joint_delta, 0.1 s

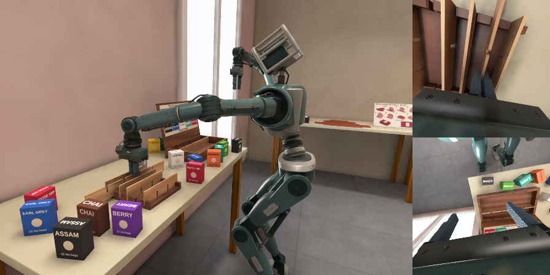R joints 155 46 -110 110 -39 102 -118, 298 -187 400, 0 0 -100, 0 100 0, 110. L joints 94 56 -115 49 -74 75 74, 521 547 48, 0 0 -100, 99 -11 0, 4. Torso joints 347. Base. Camera -45 1246 405, 34 -91 -22, -93 -36 2

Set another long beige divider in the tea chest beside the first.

R500501500501500500500500 L516505501509494513503496 B500500500
